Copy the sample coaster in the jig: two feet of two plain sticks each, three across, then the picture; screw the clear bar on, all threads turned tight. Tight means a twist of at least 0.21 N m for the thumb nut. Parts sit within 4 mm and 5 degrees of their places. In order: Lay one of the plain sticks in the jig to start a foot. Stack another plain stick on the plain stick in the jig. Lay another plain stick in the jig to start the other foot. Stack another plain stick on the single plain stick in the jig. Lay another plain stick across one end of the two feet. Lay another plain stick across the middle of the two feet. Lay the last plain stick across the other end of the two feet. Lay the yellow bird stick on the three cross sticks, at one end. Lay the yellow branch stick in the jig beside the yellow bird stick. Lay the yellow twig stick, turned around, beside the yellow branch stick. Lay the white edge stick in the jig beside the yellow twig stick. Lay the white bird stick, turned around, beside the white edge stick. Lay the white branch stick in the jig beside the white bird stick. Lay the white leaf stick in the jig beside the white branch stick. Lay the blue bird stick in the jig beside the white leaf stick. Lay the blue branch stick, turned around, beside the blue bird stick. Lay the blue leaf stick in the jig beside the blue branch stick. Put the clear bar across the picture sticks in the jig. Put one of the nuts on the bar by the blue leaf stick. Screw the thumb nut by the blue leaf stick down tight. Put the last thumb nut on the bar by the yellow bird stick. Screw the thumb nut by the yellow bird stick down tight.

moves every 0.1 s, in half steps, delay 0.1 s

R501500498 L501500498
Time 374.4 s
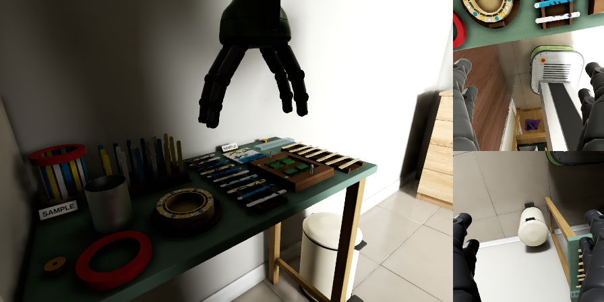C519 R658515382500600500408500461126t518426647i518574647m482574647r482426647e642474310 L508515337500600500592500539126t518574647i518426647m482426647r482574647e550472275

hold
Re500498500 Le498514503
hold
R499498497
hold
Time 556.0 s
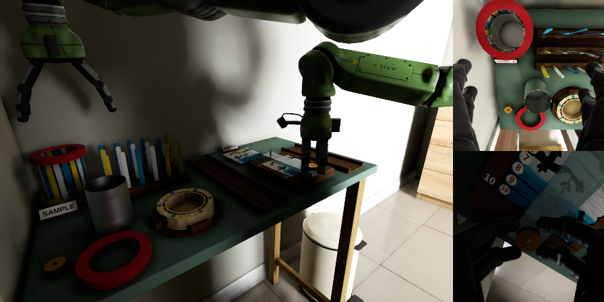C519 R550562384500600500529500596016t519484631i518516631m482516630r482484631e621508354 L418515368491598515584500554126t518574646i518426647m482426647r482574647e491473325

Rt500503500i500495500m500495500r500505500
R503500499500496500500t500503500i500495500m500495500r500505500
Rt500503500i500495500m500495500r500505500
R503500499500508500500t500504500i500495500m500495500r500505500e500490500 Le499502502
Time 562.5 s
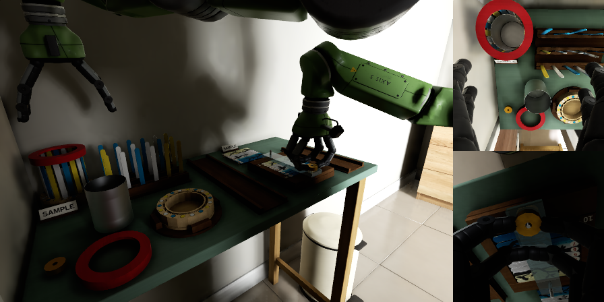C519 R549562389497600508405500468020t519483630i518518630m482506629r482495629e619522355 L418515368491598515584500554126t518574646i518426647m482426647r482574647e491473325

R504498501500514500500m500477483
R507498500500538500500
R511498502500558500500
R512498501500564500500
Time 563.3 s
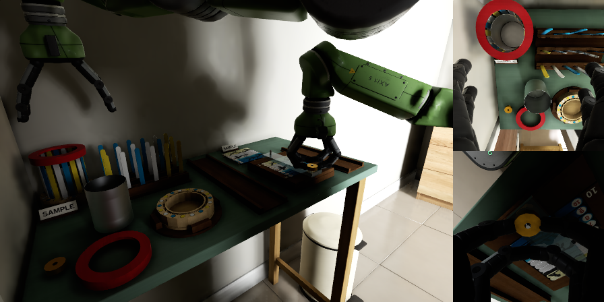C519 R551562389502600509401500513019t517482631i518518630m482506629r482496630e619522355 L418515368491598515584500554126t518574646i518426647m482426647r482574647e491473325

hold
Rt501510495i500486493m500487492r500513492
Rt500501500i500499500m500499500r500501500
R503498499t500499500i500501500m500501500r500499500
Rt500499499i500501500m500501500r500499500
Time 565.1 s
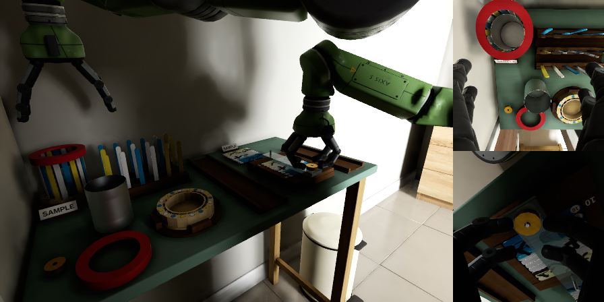C519 R550561389499600509400500491029t519477630i518523631m482522631r482478630e619522355 L418515368491598515584500554126t518574646i518426647m482426647r482574647e491473325

R493500495499436502500
R493502495499436502500
R493502495500436500500
R496502495500450500500
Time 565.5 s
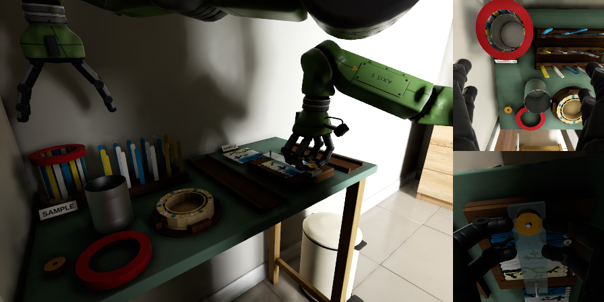C519 R548561388495600507415500447029t519477630i518522631m482522631r482478630e619521355 L418515368491598515584500554126t518574646i518426647m482426647r482574647e491473325

R501500496500474500500
Rt500504500i500495500m500495500r500505500
hold
Ri500495500m500495500
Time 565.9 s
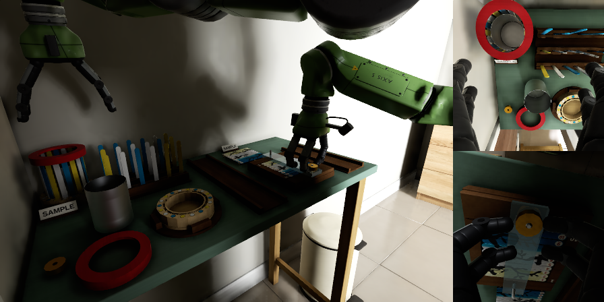C519 R547562388494600506430500429029t519477630i518522631m482522631r482478630e619521355 L418515368491598515584500554126t518574646i518426647m482426647r482574647e491473325

Rt500503500i500500499m500495500r500505500
R502500501t500498500m500495500r500505500
Rm500495500
Rm500495500r500505500
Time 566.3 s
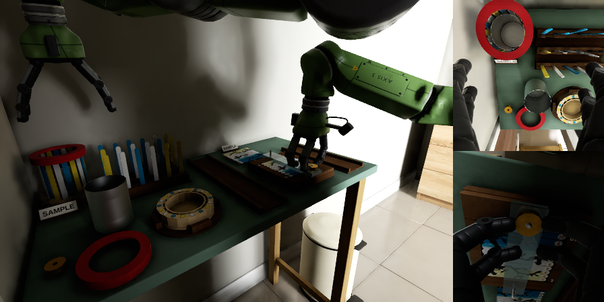C519 R547562388494600506429500429024t519481631i518521631m482516631r482485630e619521355 L418515368491598515584500554126t518574646i518426647m482426647r482574647e491473325

Rm500495500r500505500
Rm500495500
Rm500495500r500505500
Rm500495500r500505500
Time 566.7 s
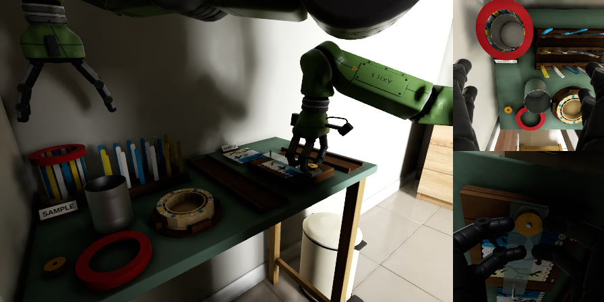C519 R547562388494600506429500429026t519479630i518521630m482510631r482490630e619521355 L418515368491598515584500554126t518574646i518426647m482426647r482574647e491473325

Rm500495500r500505500
Rt500506498i500494498m500495497r500504497
Rt500513495i500484493m500487490r500513491
Rt500518491i500476486m500479482r500520483
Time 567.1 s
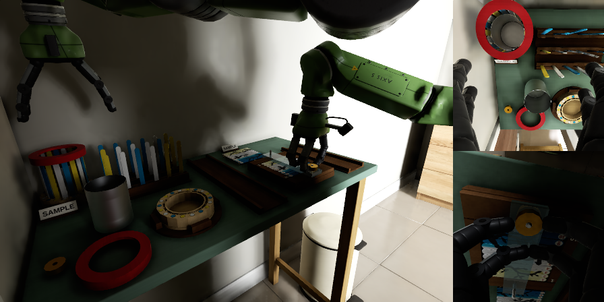C519 R547562388494600506429500429025t519479630i518521630m482506631r482493631e619521355 L418515368491598515584500554126t518574646i518426647m482426647r482574647e491473325

Rt500517490i500475484m500478481r500521482
Rt499518490i500474484m500477482r500522483
Rm500477483
R504498501500514500500t499517491
R506498502500538500500t501517490
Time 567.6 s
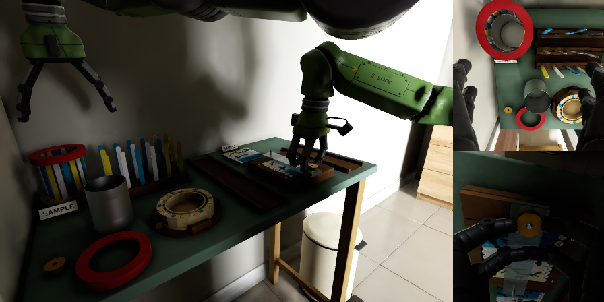C519 R547562388494600506429500429019t518484630i518519630m482505629r482495629e619521355 L418515368491598515584500554126t518574646i518426647m482426647r482574647e491473325

R509498504500558500500
R509498504500566500500
R508498503500554500500
R504498501500530500500
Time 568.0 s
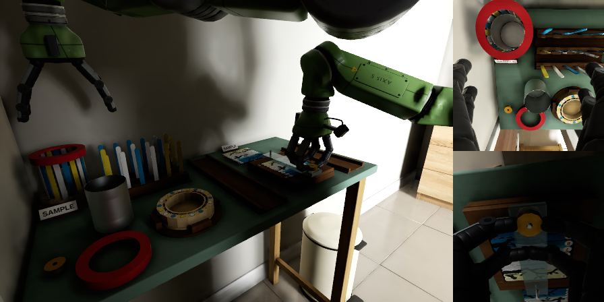C519 R549562389497600508410500457020t519483630i518519630m482505629r482494629e619521355 L418515368491598515584500554126t518574646i518426647m482426647r482574647e491473325

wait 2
Rt499514492i500479489m500482487r500518488
Rt500505497i500492497m500493496r500507496
Rt500499500i500500501m500500501r500500501
Rt500499500i500501500m500501500r500499500
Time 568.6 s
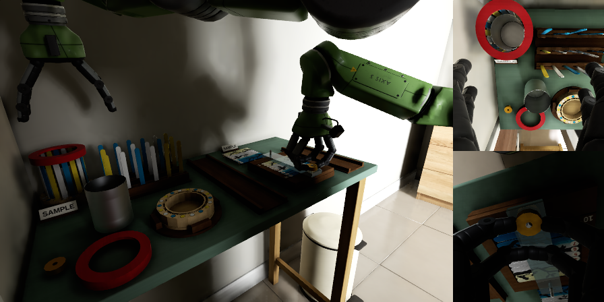C519 R549562389498600508405500468021t519482631i518519630m482505629r482494629e619521355 L418515368491598515584500554126t518574646i518426647m482426647r482574647e491473325

Rt500499500i500501500m500501500r500498500
Rt500499499i500502499m500502499r500498499
R504500498t500495500i500505499m500507499r500493499
Rt500492499i500510499m500516500r500485500
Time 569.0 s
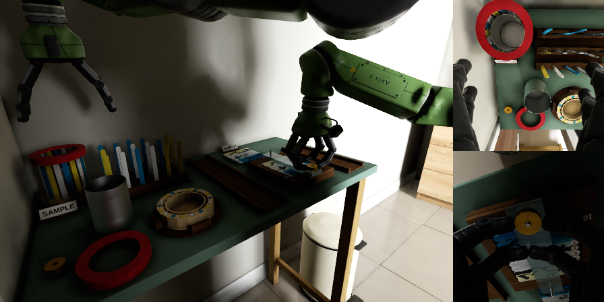C519 R549562389498600508405500469026t519480631i518521631m482507630r482492630e619521355 L418515368491598515584500554126t518574646i518426647m482426647r482574647e491473325

Ri500507500r500486501
Rt500499500i500502501m500511501
Rt500503500i500497501
Ri500496500
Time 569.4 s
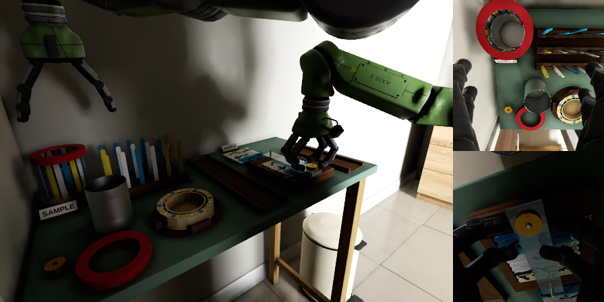C519 R549562389498600508405500469040t519473630i518529630m482521630r482478630e619522355 L418515368491598515584500554126t518574646i518426647m482426647r482574647e491473325

Ri500496500
Ri500497500
R503496499
R503480499
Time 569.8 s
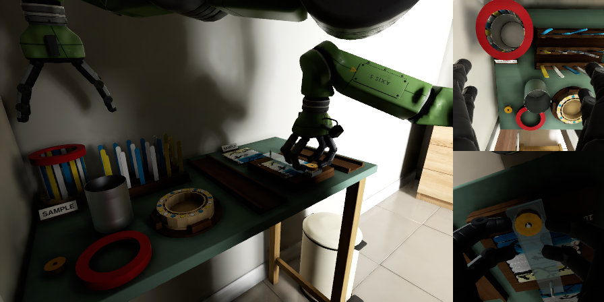C519 R549562389498600508405500469033t519476631i518525631m482523630r482477630e619522355 L418515368491598515584500554126t518574646i518426647m482426647r482574647e491473325

R505464506
R519458525
R535462548497500501500 L504500498500502500500t500496500i500503500m500503500r500497500
R549476570496500499500 L506510485498516499500t500491500i500509500m500509500r500491500
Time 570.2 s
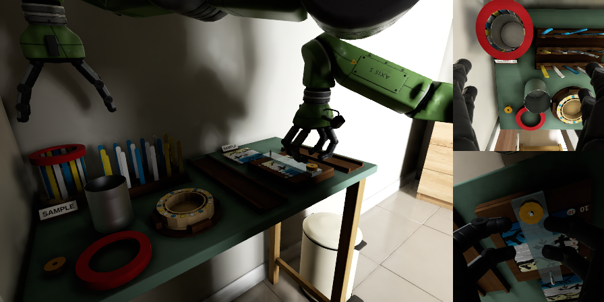C519 R550556391498600508405500469032t519476631i518524631m482523630r482477630e618520356 L418515368491598515584500554126t518574646i518426647m482426647r482574647e491473325

R557488583 L509520470497532498500t500488500i500512500m500512500r500488500
R560494587497500498500 L510532456495546497500t500489500i500511500m500511500r500489500
R561496588 L513538449494556498500t500492500i500511500m500511500r500490500
R563496589497500498500 L514542447492560497500t500494500i500511500m500511500r500489500
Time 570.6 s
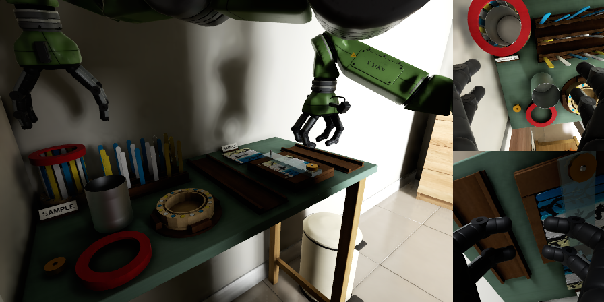C519 R561552407498600505405499469032t519476631i518524631m482523630r482477630e617518357 L419519363495599514593500536108t518562647i518438647m482437647r482562647e491475323

R563494589 L514542447492560497500t500496500i500511500m500511500r500489500
R562494590498500496500 L514540447491560499500t500495500i500511500m500511500r500490500
R560494589 L516542445492560502500t500494500i500511497m500511497r500489498
R554496580498500499500 L516542445492560502500t500492500i500511493m500511493r500489494
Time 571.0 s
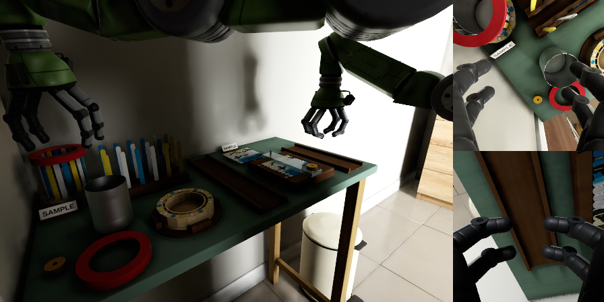C519 R572552423498600502405499469032t519476631i518524631m482523630r482477630e614515363 L421527353501599510600499499091t518556647i518449647m482448647r482552647e492481319

R548496569498500499500 L516542445492560502500t500492500i500512487m500512487r500488489
R536496551 L516542445492562502500t500491497i500512486m500512486r500488485e515544486
R524496533 L514540447492562504500t500491494i500511490m500511490r500489489e517548485
R513498513e500484507 L514542447492560504500t500491490i500510495m500511495r500490493
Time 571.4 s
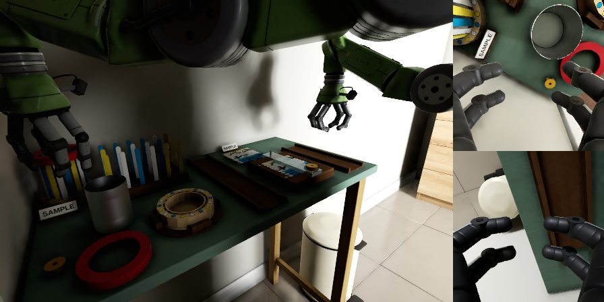C519 R583551439499600500405499469032t519476631i518524631m482523630r482477630e613513372 L424537340503600503588499452063t518545646i518466635m482466635r482535637e495489315

L516540445492560504500t500490488i500510499m500510499r500490498e527544482
Re501494498 L516542445494560505500t500489490m500510500r500489500e530550481
L517546446494560505500t500491493i500505500m500505500r500495500
R502498501 L514544451495556507500t500493497i500505500m500504500r500495500
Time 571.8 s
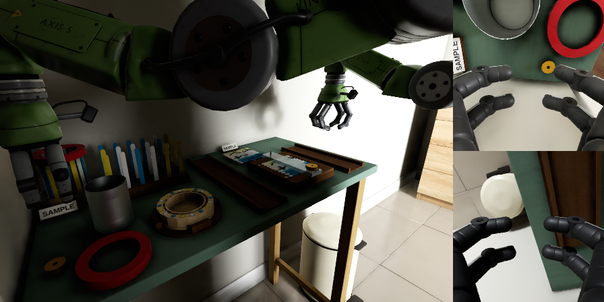C519 R585551441500600500405500469032t519476631i518524631m482523630r482477630e613512373 L427546329499600497559498420039t518532634i518477631m482478631r482523631e501499312

L515550457495550507500t500493499
L510558471497534505500t500494500m500502500
L506560485499518502500t500495500
L503552492500508500500t500495500
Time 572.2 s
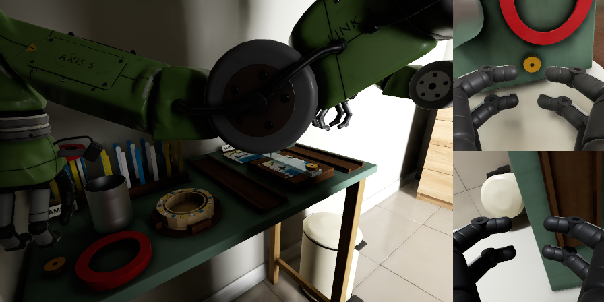C519 R585551441500600500405500469032t519476631i518524631m482523630r482477630e613512373 L429557321494600496529498404026t518523631i518482631m482481631r482518631e507507308

L502536497t500499499i500503499m500503499r500497499
L501516498501500503500t500498498i500505497m500506497r500495497
L503504499t500500499i500501500m500501500r500499500
Lt500498501i500498501m500498501r500502501
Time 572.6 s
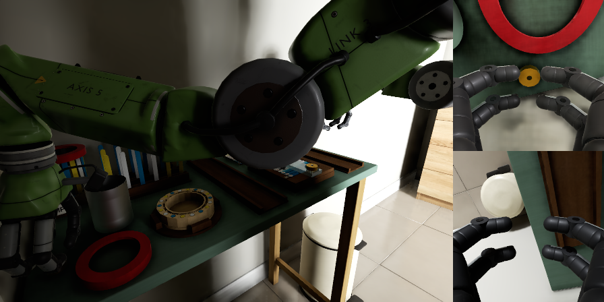C519 R585551441500600501405500469032t519476631i518524631m482523630r482477630e613512373 L429565320494600496525497403021t518520630i518483631m482483630r482517630e509510308

hold
Lt500499501
Li500499500
L500498500
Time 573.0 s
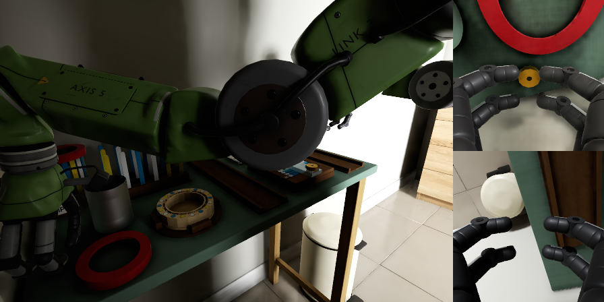C519 R585551441500600501405500469032t519476631i518524631m482523630r482477630e613512373 L429565320493600496526498403020t518518631i518482631m482482631r482518631e509510308

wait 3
L501510498
L502522497
L502528497
L503524495t500497500i500503500m500503500r500497500
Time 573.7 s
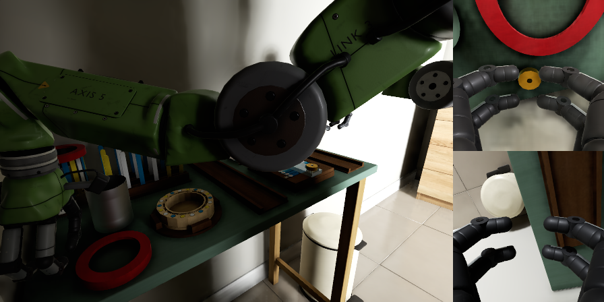C519 R585551441500600501405500469032t519476631i518524631m482523630r482477630e613512373 L429567320493600496526498403020t518518631i518482631m482482631r482518631e509511308

L502514497t500495500i500505500m500505500r500495500
Lt500495500i500505500m500505500
Lt500496500i500505500m500505500r500495500
Lt500497500i500505500m500505500r500495500
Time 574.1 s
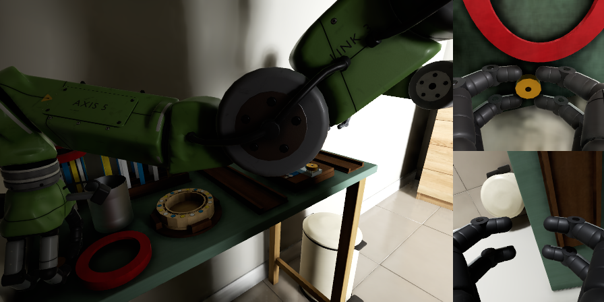C519 R585551441500600501405500469032t519476631i518524631m482523630r482477630e613512373 L429571319493600496526498403012t518514631i518486630m482486631r482514631e509512307

Lt500497500i500505500m500505500r500495500
Lt500497500i500505500m500505500r500495500
Lt500496500i500505500m500505500r500495500
Lt500496500i500505500m500505500r500495500
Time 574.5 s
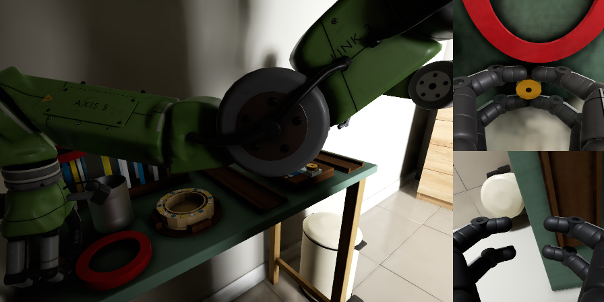C519 R585551441500600501405500469032t519476631i518524631m482523630r482477630e613512373 L429571319493600496526498403004t518510631i518490630m482491631r482510631e509512307

Lt500496500
Lt500500499i500501500m500502499r500498499
Lt500498498i500505497m500506496r500494496
Lt500496497i500508496m500509495r500491495
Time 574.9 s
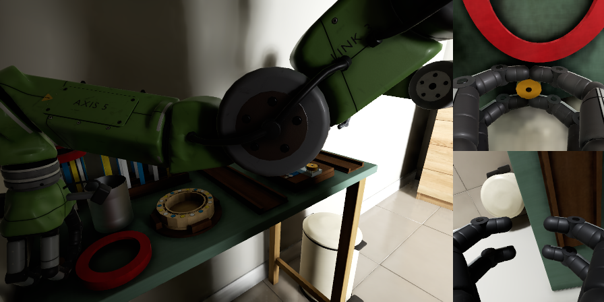C519 R585551441500600501405500469032t519476631i518524631m482523630r482477630e613512373 L429571319493600496526498403000t518507631i518493631m482493632r482507632e509512307

Lt500494497i500509495m500510494r500489494
Lr500490494
hold
L501494498i500507496
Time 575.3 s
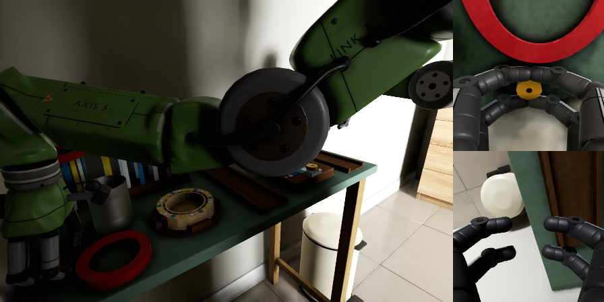C519 R585551441500600501405500469032t519476631i518524631m482523630r482477630e613512373 L429571319493600496526498403000t518506630i518496630m482495631r482506631e509512307

L500478500
L500456500
L503428499m500510494
L503406499
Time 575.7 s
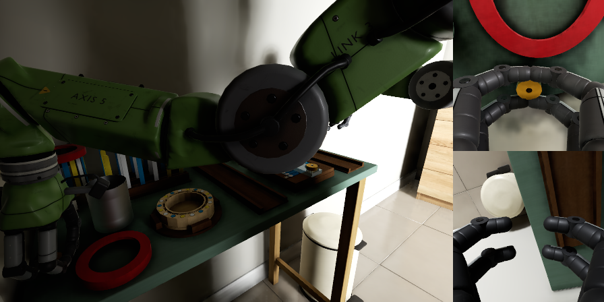C519 R585551441500600501405500469032t519476631i518524631m482523630r482477630e613512373 L429567319493600496526498403000t518506630i518496630m482495631r482506631e509511307

L503398502500498500500
L510404510498496499500
L529434532499486497500
L549466555501474498500
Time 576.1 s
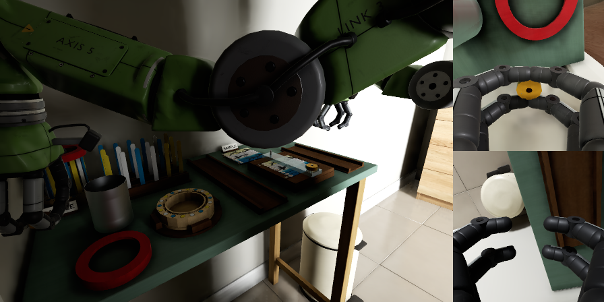C519 R585551441500600501405500469032t519476631i518524631m482523630r482477630e613512373 L430548320493600496527498404000t518506630i518496630m482495631r482506631e508504308

L567490572500464500500
L576502581500460500500e541496514
L578508585501460498500e538496511
L575508585501460498500e534494511
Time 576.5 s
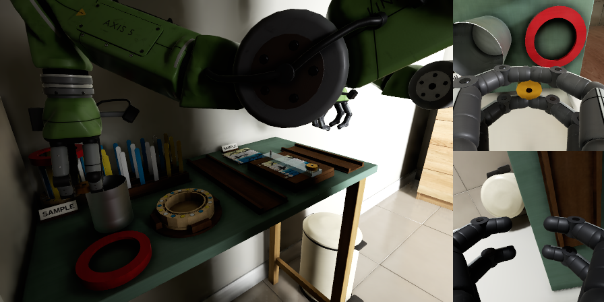C519 R585551441500600501405500469032t519476631i518524631m482523630r482477630e613512373 L440544331494600494545498411000t518506630i518496630m482495631r482506631e516501310

L575508585501460498500
L576510583501460498500
L578510585501458498500
L579508583501458498500
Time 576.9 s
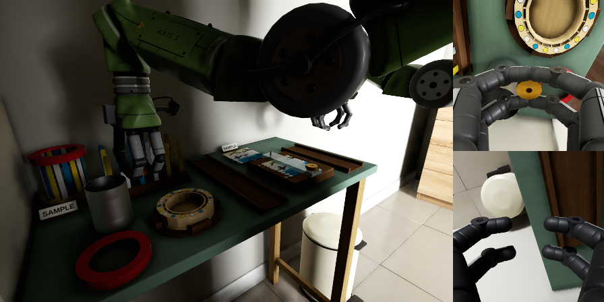C519 R585551441500600501405500469032t519476631i518524631m482523630r482477630e613511373 L458546351496600493571498429000t518506630i518496630m482495631r482506631e522499312

L580508581503458499500
L582508578503460499500
L586508576501458498500
L589508572501458498500e508490520
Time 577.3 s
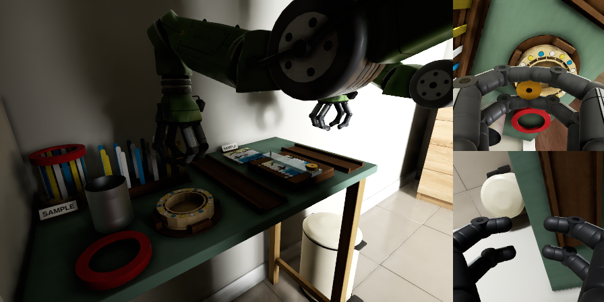C519 R585551441500600501405500469032t519476631i518524631m482523630r482477630e613511373 L474548368498600492588498453000t518506630i518496630m482495631r482506631e526496315

L590508571501458498500e510496521
L592508568503458499500
L593508566501458498500e509496526
L594508564501458498500e511500530
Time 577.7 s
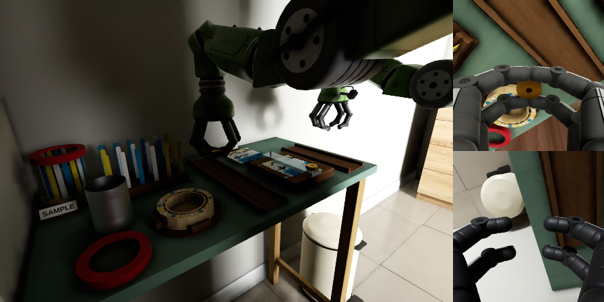C519 R585551441500600500405500469032t519476631i518524631m482523630r482477630e613511373 L493550382500600492598498481000t518506630i518496630m482495631r482506631e528494319

L594508564501458498500
L594508561503458499500
L594508561503458499500
L592508560501458498500
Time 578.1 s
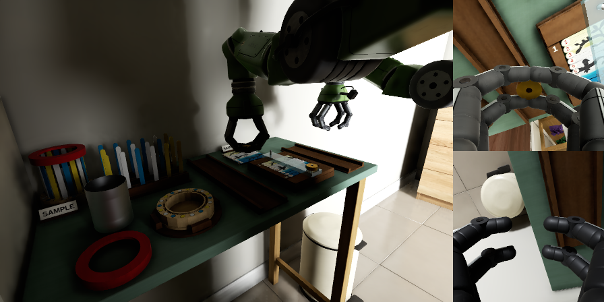C519 R585551441500600501405500469032t519476631i518524631m482523630r482477630e613511373 L510551394503600492600498507000t518506630i518496630m482495631r482506631e530493326

L584508555501462498500
L571510546501468498500
L546518529503480499500
R499498497 L521522515503490499500
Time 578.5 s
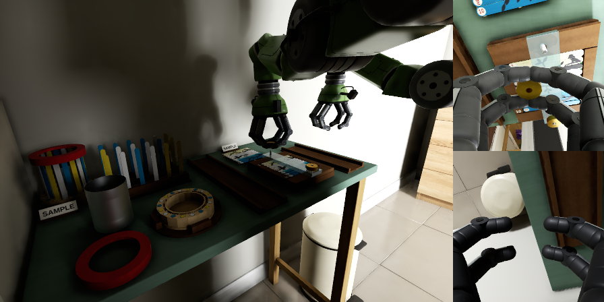C519 R585551442500600501405500469032t519476631i518524631m482523630r482477630e613511373 L530554407505600493593498537000t518506630i518496630m482495631r482506631e534490334

L508516503
hold
hold
L498498499
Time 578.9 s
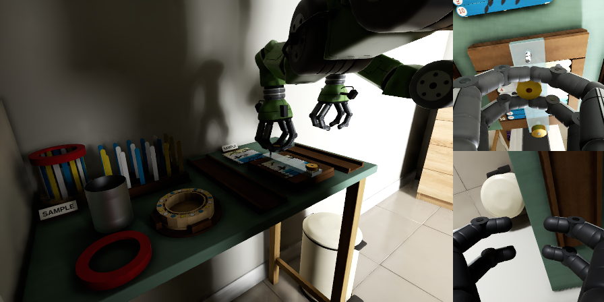C519 R585551441500600500405500469032t519476631i518524631m482523630r482477630e613511373 L533557409505600494591498541000t518506630i518496630m482495631r482506631e534491336

hold
L499500502500496500500
L497500505500490500500
L494500508500486500500
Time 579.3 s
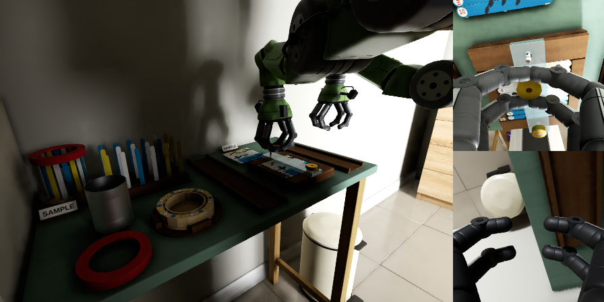C519 R585551441500600500405500469032t519476631i518524631m482523630r482477630e613511373 L533557410505600494591498542000t518506630i518496630m482495631r482506631e534491336

L494500508500486500500
L494502508500484500500
L494500508500484500500
L494500508500484500500
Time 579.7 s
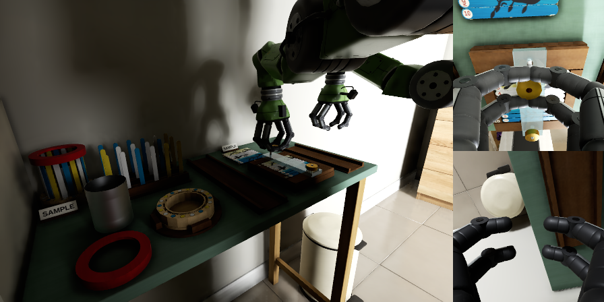C519 R585551441500600500405500469032t519476631i518524631m482523630r482477630e613511373 L532557412506600495586498551000t518506630i518496630m482495631r482506631e534490338

L493500510502484501500
L493500510502484501500
L495502507500486500500
L497504505500490500500
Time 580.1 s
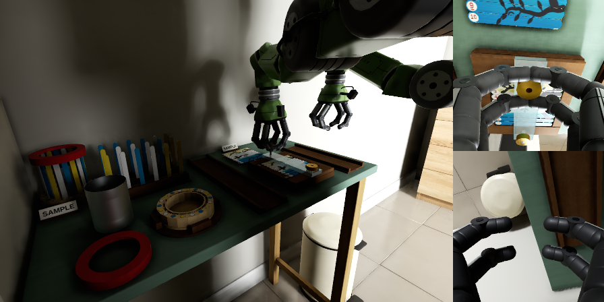C519 R585551441500600500405500469032t519476631i518524631m482523630r482477630e613511373 L530558414506600496579498561000t518506630i518496630m482495631r482506631e533490340

L499506502
L500508500
L501510498
L499512497
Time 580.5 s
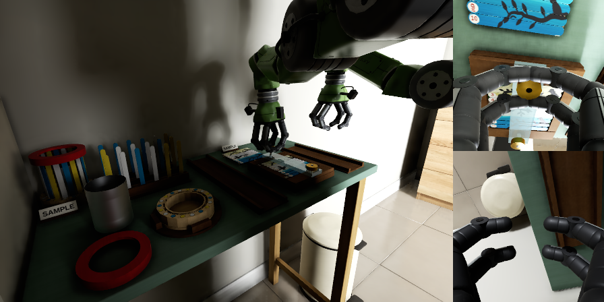C519 R585551442500600500405500469032t519476631i518524631m482523630r482477630e613511373 L530559415506600496577498564000t518506630i518496630m482495631r482506631e533490341

L499510497
L499506497501498498500
hold
L500502500500500500500
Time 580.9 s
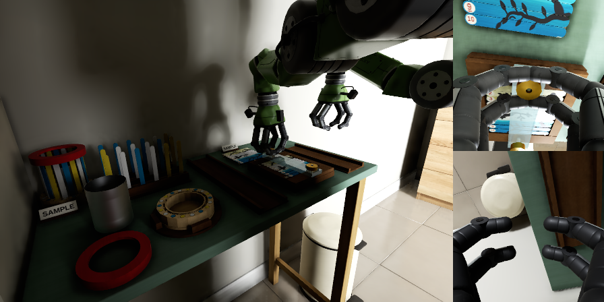C519 R585551441500600501405500469032t519476631i518524631m482523630r482477630e613511373 L530561415507600496576498564000t518506630i518496630m482495631r482506631e533491341

hold
hold
L500500500500550500500
L500500500500598500500
